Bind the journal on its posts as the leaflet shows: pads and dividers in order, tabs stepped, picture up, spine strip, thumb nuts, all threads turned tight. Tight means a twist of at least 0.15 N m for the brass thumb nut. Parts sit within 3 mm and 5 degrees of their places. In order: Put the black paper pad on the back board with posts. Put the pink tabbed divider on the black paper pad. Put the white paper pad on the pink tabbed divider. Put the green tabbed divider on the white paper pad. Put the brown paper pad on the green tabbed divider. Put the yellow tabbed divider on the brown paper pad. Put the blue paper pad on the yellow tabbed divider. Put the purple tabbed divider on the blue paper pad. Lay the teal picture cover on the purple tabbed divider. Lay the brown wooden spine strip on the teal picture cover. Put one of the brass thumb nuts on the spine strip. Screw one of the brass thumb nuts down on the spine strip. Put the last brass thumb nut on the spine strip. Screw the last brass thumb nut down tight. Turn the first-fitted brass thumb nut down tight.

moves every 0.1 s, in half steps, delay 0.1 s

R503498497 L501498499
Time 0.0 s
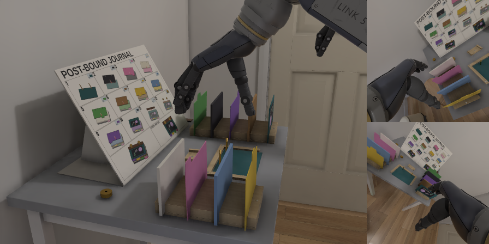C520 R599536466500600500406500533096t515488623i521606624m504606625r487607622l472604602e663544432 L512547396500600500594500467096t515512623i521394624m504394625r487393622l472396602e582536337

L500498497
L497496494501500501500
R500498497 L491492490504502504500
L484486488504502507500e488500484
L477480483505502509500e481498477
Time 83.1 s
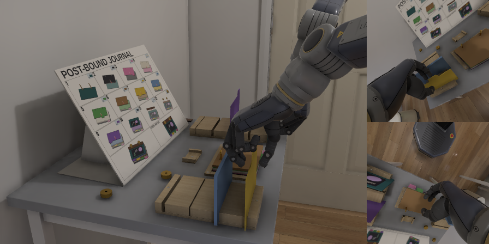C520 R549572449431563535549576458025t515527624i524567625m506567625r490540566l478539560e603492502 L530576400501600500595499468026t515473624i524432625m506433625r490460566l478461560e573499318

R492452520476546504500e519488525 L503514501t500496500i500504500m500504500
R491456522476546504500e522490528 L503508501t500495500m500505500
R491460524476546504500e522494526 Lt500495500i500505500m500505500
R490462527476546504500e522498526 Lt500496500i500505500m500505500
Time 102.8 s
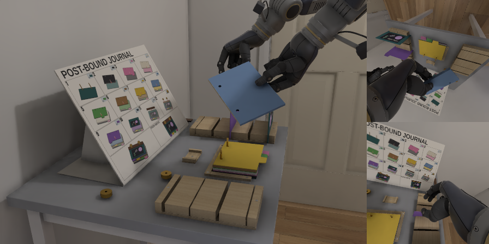C520 R533556495480594472419501558025t515527624i524567625m506567625r490540566l478539560e635502531 L541549437407532479485419444001t515463624i524447626m506446625r490457556l478458551e562476369

L522544520470538510500
L519546519470538510500
L518550515470540510500
L516554511470540510500
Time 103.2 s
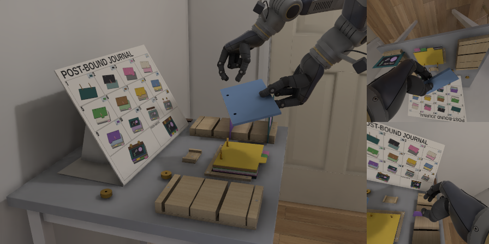C520 R533556495480594472419501558025t515527624i524567625m506567625r490540566l478539560e635502531 L546558443402521502479407471001t515463624i524447626m506446625r490457556l478458551e563479380

L513558508468540511500
L510560505470536510500e496546520
L508560506480526505500e491562505
L505560503490512501500e490570497
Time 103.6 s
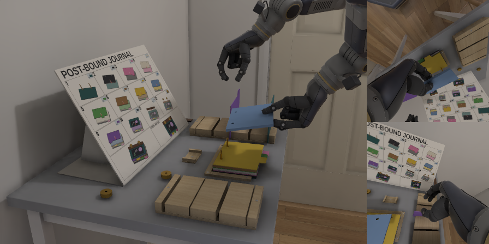C520 R533556495480594472419501558025t515527624i524567625m506567625r490540566l478539560e635502531 L548571446405517526483401500001t515463624i524447626m506446625r490457556l478458551e563487387

L504550501496504501500e497558503
L504538499
L504518499
hold
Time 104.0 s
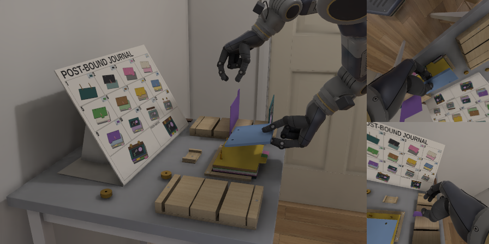C520 R533556495480594472419501558025t515527624i524567625m506567625r490540566l478539560e635502531 L549582447406517531484401506001t515463624i524447626m506446625r490457556l478458551e562498387

L501498497
hold
L499500498
L492504501504500501500e496510487
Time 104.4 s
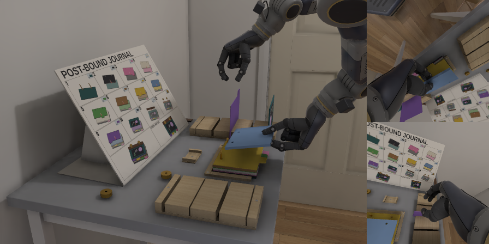C520 R533556495480594472419501558025t515527624i524567625m506567625r490540566l478539560e635502531 L549583447407517531484402506001t515463624i524447626m506446625r490457556l478458551e562499387

L482508504509500501500e492520477
L478508503e495526480
L479506505504500501500e496520482
L480506505504500501500e498514488
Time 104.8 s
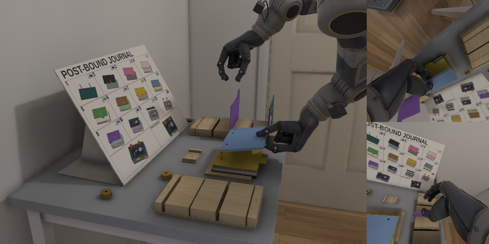C520 R533556495480594472419501558025t515527624i524567625m506567625r490540566l478539560e635503531 L545585449406516531484401502001t515463624i524447626m506446625r490457556l478458551e561503384

L488506502
L494502502
L499504498
L501506497
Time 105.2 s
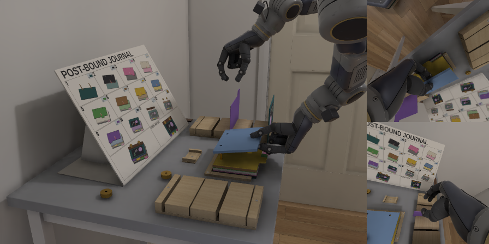C520 R533556495480594472419501558025t515527624i524567625m506567625r490540566l478539560e635502531 L542586450406515532484401500001t515463624i524447626m506446625r490457556l478458551e561505383

L501508497
L501506497499500498500
L501502497499500496500
L502500499498500494500
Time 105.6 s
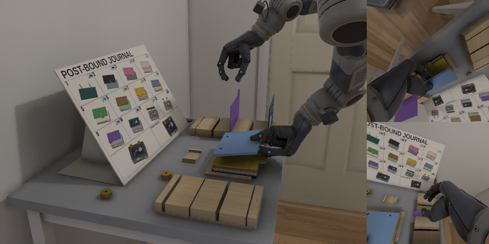C520 R533556495480594472419501558025t515527624i524567625m506567625r490540566l478539560e635502531 L542588449407516532483401501001t515463624i524447626m506446625r490457556l478458551e561506383

L503500501498500494500
L500500500498500494500
L499498498
L501498496501500497500
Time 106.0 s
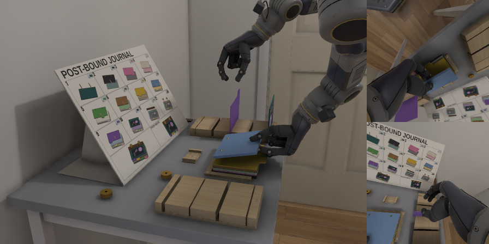C520 R533556495480594472419501558025t515527624i524567625m506567625r490540566l478539560e635502531 L542588450407521531479402502001t515463624i524447626m506446625r490457556l478458551e561505382

hold
hold
hold
R504504505507492496500 L501496497494500494500t501493498i499504498m500504498
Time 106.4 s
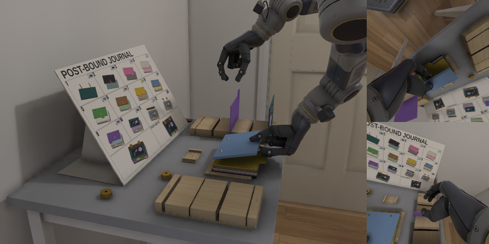C520 R533556495480594472419501558025t515527624i524567625m506567625r490540566l478539560e635502531 L542588450408521532478402502001t515463624i524447626m506446625r490457556l478458551e560505382

R509512514516484492500 L501494497489500485500t499500500i500501500m500501500
R511518521525478487500 L502492499486500477500t500502500i500499500m500498500
R513524527531472485500 L504492499487502475500t500502500i500498500m500497500
R512522523527474487500 L503496497488502472500t500503500i500496500m500496500
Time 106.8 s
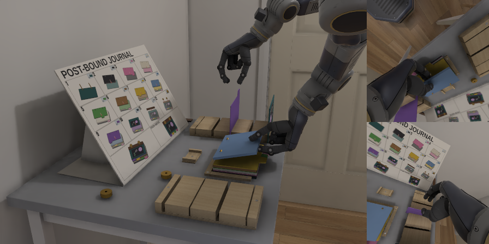C520 R535560500491598484412500547025t515527624i524567625m506567625r490540566l478539560e634500531 L542588450411536529466407510005t515465624i524445626m507444626r490457556l478458551e560502381

R511516520522480490500 L501504497488500472500t500504500i500492500m500494500r500501502l500501501
R509512514516484492500 L506506498491500473500t500502500i500493499r500502506l501502505e499498496
R507508508513488494500 L511506496492500475500r500501505l500501503
R503504503 L518502492494500483500i499500500l501502503
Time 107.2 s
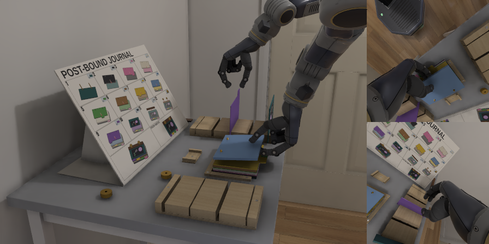C520 R537564505500600498406500533025t515527624i524567625m506567625r490540566l478539560e633499530 L544590449421555526447417517015t515468624i524438625m507438626r490459560l478460554e560500379

R502500499 L526498489497500492500i500501500r500500502l501502503
L530490488r500500502
L526484489r500500502
L515488493r500500502l500500502
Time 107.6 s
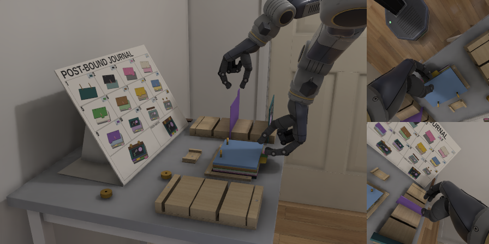C520 R537564505500600500405500532025t515527624i524567625m506567625r490540566l478539560e633499530 L549589447424560525443420519015t515468624i524438625m507438626r490459563l479462557e559499378

Lr500500502
Lr500500502
Ll500499501
R501500497 L502496499t500505500i500496500m500496500
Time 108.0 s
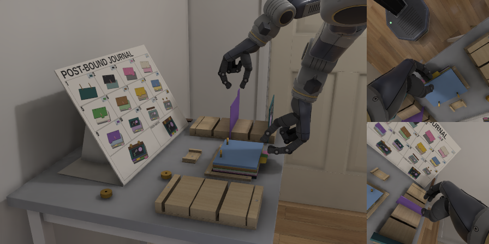C520 R537564505500600500405500532025t515527624i524567625m506567625r490540566l478539560e633499530 L550588447424560525443420519015t515468624i524438625m507438626r490459565l479462559e559499378

R503510497e493504498 L501474497t500506500i500494500m500495500
R503526497e495510497 L501448496502498499500
R501540497e490520495 L496434495507484496500i500498500
R501548497e494528496 L492430494514468491500e499464471
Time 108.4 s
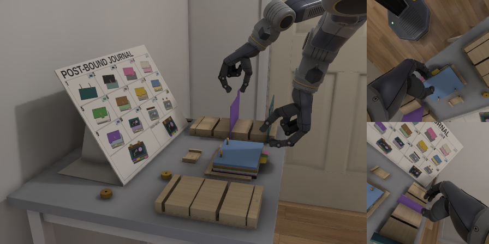C520 R537568505500600500405500532025t515527624i524567625m506567625r490540566l478539560e633500530 L550580447424560524442420517025t515473624i524433625m507433626r490459566l478461560e559495376

R503544497e494526496 L487436494520460489500
R503532497 L485444492521456489500
R502522499 L486452490521454489500
R501516497t500503500i500495500m500496500 L482452489521454489500
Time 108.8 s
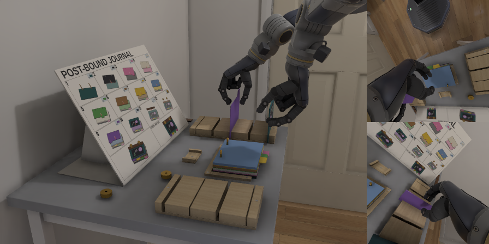C520 R537577505500600500405500532025t515527624i524567625m506567625r490540566l478539560e632504529 L547567445424565510435426486026t515474624i524433625m507433626r490459566l478461560e559489369

Rt500504500m500495500 L479456488521454489500
Ri500494500m500495500 L477460487521454489500e502492468
Rt500503501i500494500m500495500 L476464485521454489500e503490465
Rt500503501i500494500m500495500 L473466484521454489500e503494465
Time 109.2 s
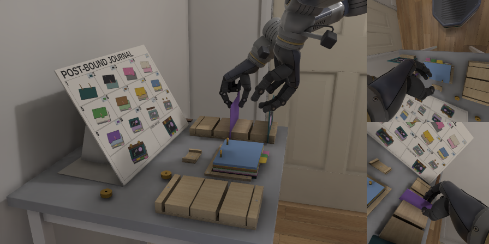C520 R537579505500600500405500532016t515530624i524561626m506562625r490540566l478539560e632506529 L542558442430571494439437452026t515474624i524433625m507433626r490459566l478461560e559487361

R502498499t500504500i500494500m500495500 L473470484521454489500e502500470
Rt500506500i500494500m500495500 L473472482521454489500e503502472
Rt500506500i500494500m500495500 L470476481521454489500e504502469
Rt500505500m500495500 L470478481521454489500e504504469
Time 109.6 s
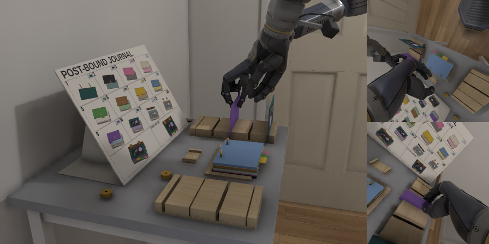C520 R537579505500600500405500532004t515536625i524554626m506556626r490540566l478539560e632506529 L536552438441579484457452423026t515474624i524433625m507433626r490459566l478461560e560486353

Rt500506500i499499499m500496500 L470480481521454489500e505502471
R503496497t500504499i498495499m500498499 L468482481521454489500
R503478497t501509496i498493497m499497497r500500498l501500498 L468486479521454489500
R504456499t502514494i498490496m499494496r500500497l501500497 L470490479521456489500
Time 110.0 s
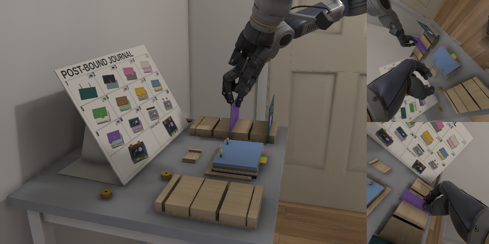C520 R537578505500600500405501532000t515539625i524553626m507553626r490540566l478539560e632506529 L529548434456587479484469406026t515474624i524433625m507433626r490459566l478461560e561486346

R504430499r500500497e503460503 L471490476521456489500e506506475
R504410499r500500497l501500497e503448501 L471492476521454489500e506504479
R501394497t501514495i497492497r500500497e503446501 L469494477521454489500e506504481
R499390498502498499500r500500497l500500498e501448497 L470498479521454489500
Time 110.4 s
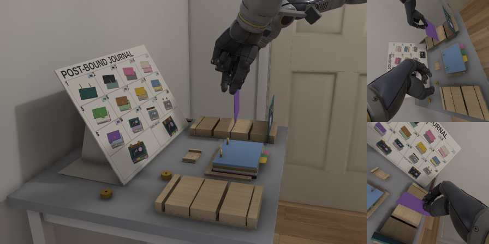C520 R537562505500600500405500532000t515540624i525550626m506552625r490540562l479539556e633498530 L523547429472594481516485402026t515474624i524433625m507433626r490459566l478461560e563488340

R499406496508490497500r500500497l500500498e498452494 L470500479521454489500
R501428496515482495500e492458490 L472502480521454489500
R502454489523472492500t502514495r500501498l500501498e487468487 L474502479521454489500
R503472484528464490500e482474485 L475504481521454489500
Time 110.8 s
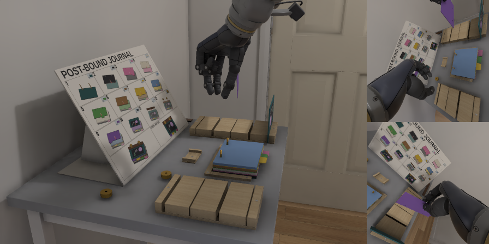C520 R537543504502600509403500522000t515540624i524551626m506552625r490540559l479539554e634487529 L516547425486599490549498413026t515474624i524433625m507433626r490459566l478461560e564489335

R504482480532460489500e480476484 L477506480521454489500
R506488475532460487500r499501499l500501499e480480484 L479508482521454489500
R507490472530460490500e479480482 L482510483521454489500
R508490468530460490500 L484510484521454489500
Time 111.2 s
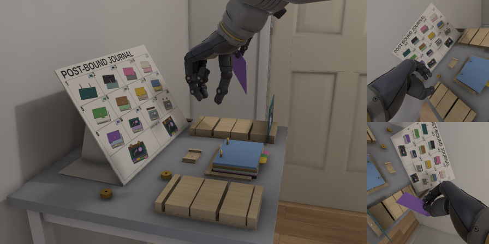C520 R538540500504594533401507493000t515540624i524551626m506552625r490541557l478541552e630481526 L511549422497600504577504436026t515474624i524433625m507433626r490459566l478461560e565490332

R509492465532460489500r500501499l500501499 L485512488521454489500
R511494463532462489500e477506487 L487514487521454489500
R512498460530462490500e474510486 L492514488521454489500
R511500458530460490500 L495514491519456487500
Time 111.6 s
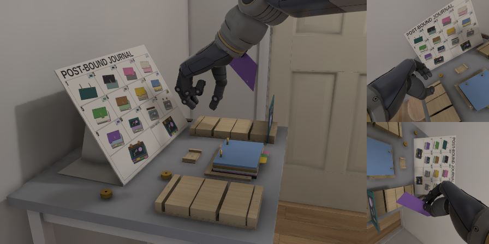C520 R539538493498583555408520467000t515540624i524551626m506552625r490542556l478542551e626478523 L508552419502598520594505467026t515474624i524433625m507433626r490459566l478461560e566493330

R512500456532460489500 L498512494516462490500
R514504455530462490500 L499510496515470493500
R514508455530462490500 L501510497511480494500
R516510452530460490500e473486469 L502506499505486496500
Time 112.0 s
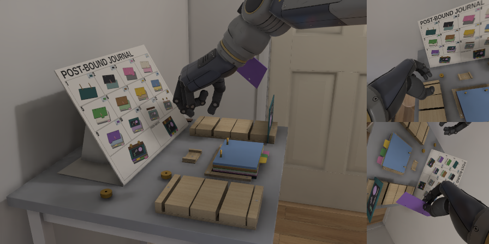C520 R541538484485569571424537448000t515540624i524551626m506552625r490542556l478542551e621477518 L507555419502595533600500493026t515474624i524433625m507433626r490459566l478461560e566497329

R516512452532460489500
R516514454530462490500 L504500501500498500500
R516518454530462490500
R514522455530460490500 L502500499
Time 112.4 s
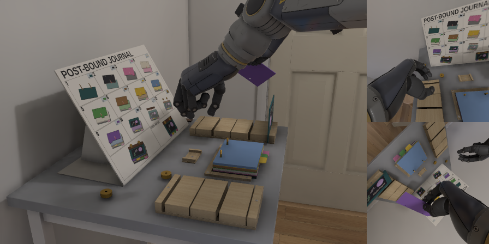C520 R543541474467552579445557439000t515540624i524551626m506552625r490542556l478542551e616474512 L507556419502594534600499498026t515474624i524433625m507433626r490459566l478461560e566498329

R516524454530460488500e471498463
R517526456532462489500e470500462
R516530459532460489500e472504461
R514534461530460490500e475504462
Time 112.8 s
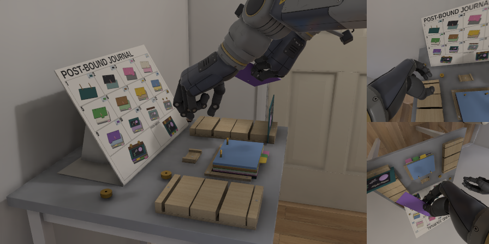C520 R546546464446536576469576442000t515540624i524551626m506552625r490542556l478542551e609473504 L507556419502594534600499498026t515474624i524433625m507433626r490459566l478461560e566498329

R515536463530460490500e473512463
R514540466530462490500e473516465
R513544468530462490500e475518464
R513546470530460488500e477518463
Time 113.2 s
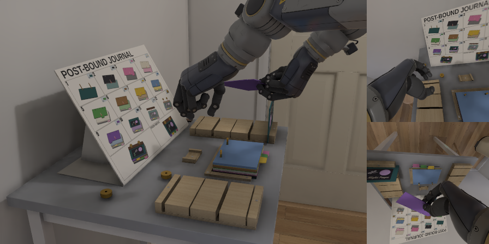C520 R547554456427524564491590457000t515540624i524551626m506552625r490542556l478542551e603475496 L507556419502594534600499498026t515474624i524433625m507433626r490459566l478461560e566498329

R513550475530460488500
R512554479530460490500
R511558484530460490500e482546485
R508560487528464490500e485566501
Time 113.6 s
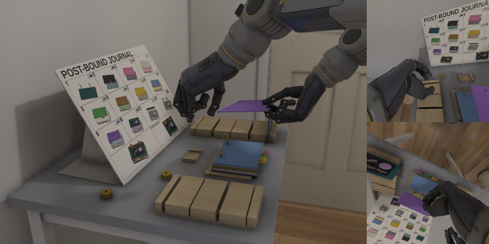C520 R549566449412518544510597480000t515540624i524551626m506552625r490542556l478542551e598480488 L507556419502594534600499498026t515474624i524433625m507433626r490459566l478461560e566498329

R506562492521476493500e489574499
R506562494509486497500e495572504 Le498500501
R505550496e499564509
R504536499e501544502
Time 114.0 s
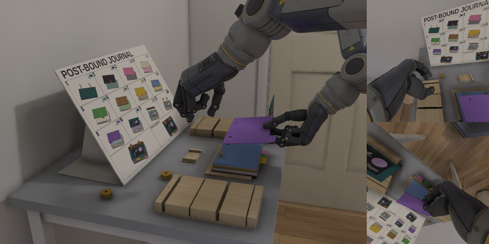C520 R549579447407517531516599495000t515540624i524551626m506552625r490542556l478542551e596495488 L506556419502594534600499498026t515474624i524433625m507433626r490459566l478461560e566498329

R503520501500500500500e500520500
Re501506504
hold
hold
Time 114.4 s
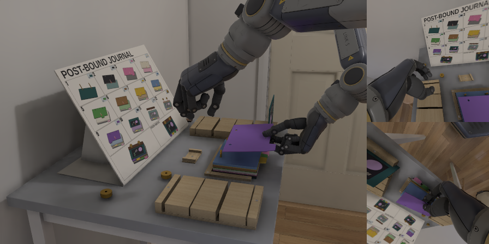C520 R549583447407517531516599495000t515540624i524551626m506552625r490542556l478542551e596501488 L507556419502594534600499498026t515474624i524433625m507433626r490459566l478461560e566498329

hold
hold
R503498501 L503498503
R503498503 L506498504
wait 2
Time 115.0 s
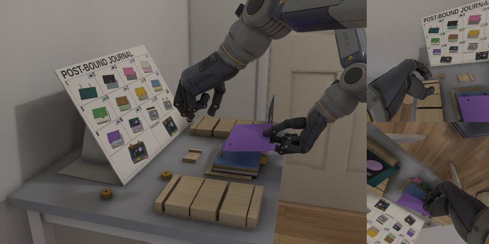C520 R549583447407517531516599495000t515540624i524551626m506552625r490542556l478542551e596501489 L507556419502594534600499498026t515474624i524433625m507433626r490459566l478461560e566498329

R503500501 L503498501
hold
R499502503496500501500
R491506505490502501500
R486510509487502500500
R482510510490500501500
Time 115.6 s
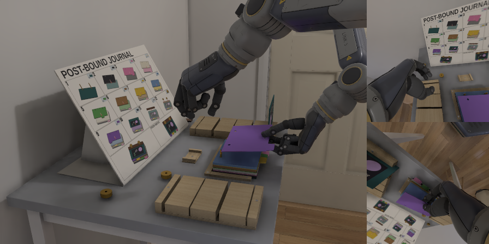C520 R548584447407518531516598491000t515540624i524551626m506552625r490542556l478542551e597502490 L507556419502594534600499498026t515474624i524433625m507433626r490459566l478461560e566498329

R484508508494498500500
R487506506
R492504503498500501500
R498504501
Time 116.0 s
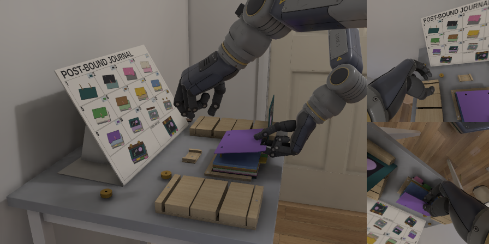C520 R544586449407520530516598486000t515540624i524551626m506552625r490542556l478542551e598503493 L507556419502594534600499498026t515474624i524433625m507433626r490459566l478461560e566498329

R503506501
R504508501
R503504501499500498500
R500496500497500492500
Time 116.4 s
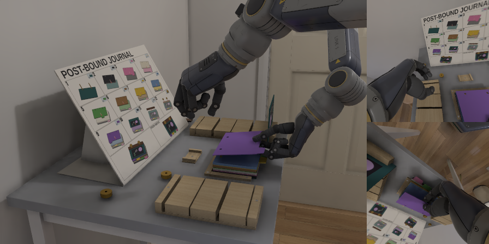C520 R544588449407519530516598485000t515540624i524551626m506552625r490542556l478542551e598504493 L507556419502594534600499498026t515474624i524433625m507433626r490459566l478461560e566498329

R498492501496500489500
R501492504496500487500
R501492504496500487500
R499492503496500489500
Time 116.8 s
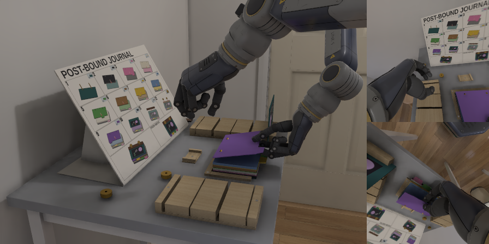C520 R544587449409527530523596483000t515540624i524551626m506552625r490542556l478542551e599501494 L507556419502594534600499498026t515474624i524433625m507433626r490459566l478461560e566498329

R500494500497500492500
hold
Rt501514495r500501500
hold
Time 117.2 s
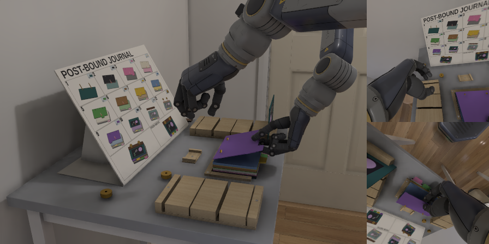C520 R543587449410533529529594481000t515540624i524551626m506552625r490542556l478542551e599499495 L507556419502594534600499498026t515474624i524433625m507433626r490459566l478461560e566498329

hold
R502498499504498492500t500507498i499496499m500497499
R502496499506498485500t501500500i500501500m500499500
R502496499506498481500t500499500i500501500m500501500r500499500
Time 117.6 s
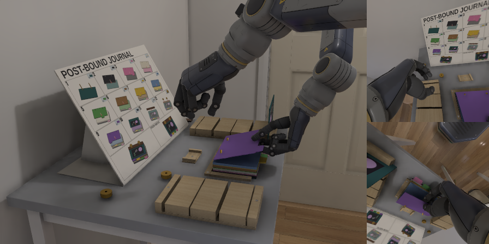C520 R543587449411535529531593483000t514539624i524551626m506553625r490543556l478542551e599499495 L507556419502594534600499498026t515474624i524433625m507433626r490459566l478461560e566498329

R504500501502498476500t500498500i501505501m500503500e497484492
R504502499495498474500t500497499i500504500m500504499
R504504499494500475500t500494499i501512500m500507500r500499502l500499501
R510506499494500481500t501494499i501514499r500497503l501497503
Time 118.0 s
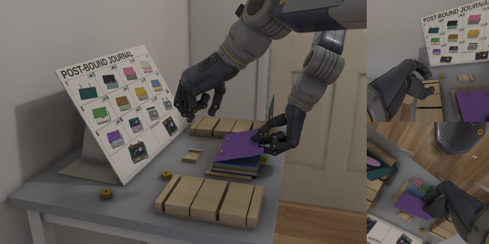C520 R544587449418550528547587484003t514536625i524551626m506555625r490542556l478542551e598496493 L507556419502594534600499498026t515474624i524433625m507433626r490459566l478461560e566499329

R520506495494500487500t501497501i500512500m500504501r500499506l500499504
R525502494497500492500t500500501i499503499l500499503
R527500493499500496500i499498500r500500503
R527496491499500498500t500501500r500500502l501500502
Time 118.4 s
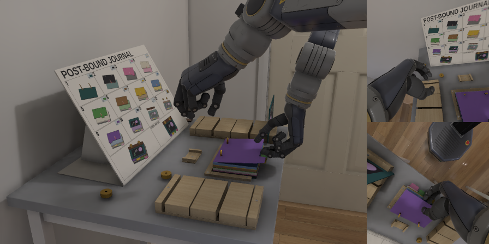C520 R547589448424559526556580481017t515531625i524564626m506561625r490540562l478540555e599497495 L507556419502594534600499498026t515474624i524433625m507433626r490459566l478461560e566498329

R527492493r500500502
R525488494r500500502e499490498
R521480495t500497500i500503500m500504500r500500502l500500502e500482500
R515450499498502501500t500495500i500506500m500506500e508466510
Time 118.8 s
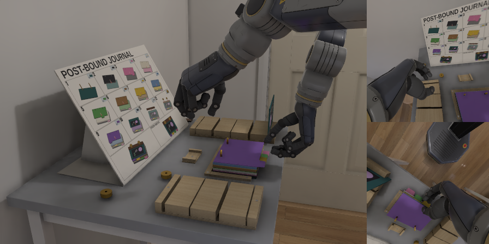C520 R553587446424560526557580481015t515532625i523562626m506561626r490540564l479540557e599496495 L507556419502594534600499498026t515474624i524433625m507433626r490459566l478461560e566498329

R508422506496508499500e515458518
R505422509488524502500l500500501e518462523
R503432514481540506500e522466528
R504444518479546507500
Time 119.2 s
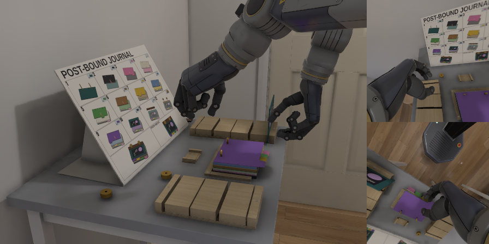C520 R555574446426561529555579472025t515527625i523567626m506567626r490540566l478540559e602487499 L507556419502594534600499498026t515474624i524433625m507433626r490459566l478461560e566498329

R503448520480546509500l501499501
R503452522480546509500
R505458526479546507500
R505462528479546507500e530482532
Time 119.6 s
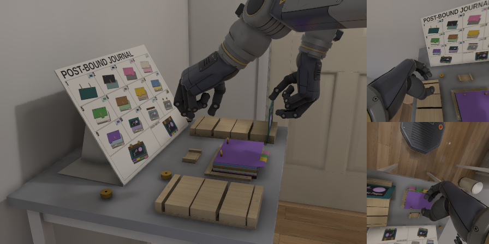C520 R555562451436563544535575444026t515527625i523567626m506567626r490540566l479539560e607482506 L507556419502594534600499498026t515474624i524433625m507433626r490459566l478461560e566498329

R504466530477546508500e531484530
R505470532477546508500e532492531
R506474536479548507500e535492535
R506478538480546509500
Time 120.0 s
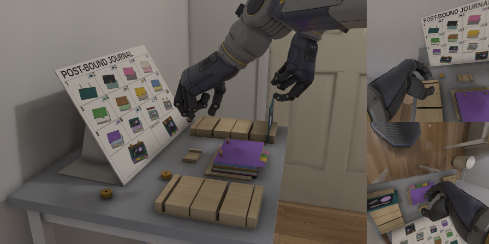C520 R556555458450568553507564424026t515527625i523567626m506567626r490540566l479539560e615479513 L507556419502594534600499498026t515474624i524433625m507433626r490459566l478461560e566498329

R506480538480546509500
R505482539479546507500
R505488540479546507500e537500528
R508492542479546507500e539498527
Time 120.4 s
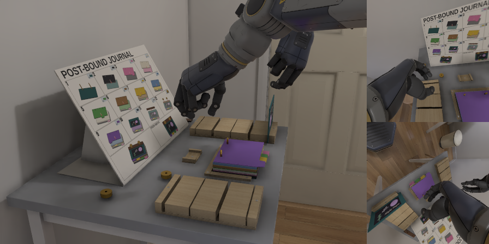C520 R558550468468576557471549418026t515527625i523567626m506567626r490540566l479539560e625478522 L507556419502594534600499498026t515474624i524433625m507433626r490459566l478461560e566498329

R508494542479546507500e536522530
R507496540479546507500e534540533
R505498540480546509500
R505500540480546509500
